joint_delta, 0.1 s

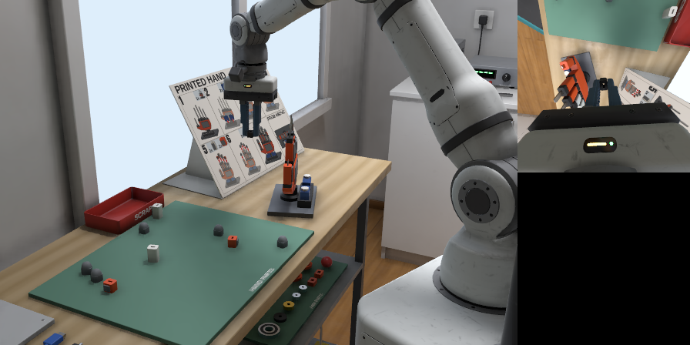R joints 1 36 81 0 64 52, 671 -15 192, -1 0 -100, 81 59 0, 13. Torso joints 475. Base. Camera -359 812 600, 72 -59 -36, -64 -77 0

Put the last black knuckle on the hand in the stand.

R546521446499534407487 B500500500
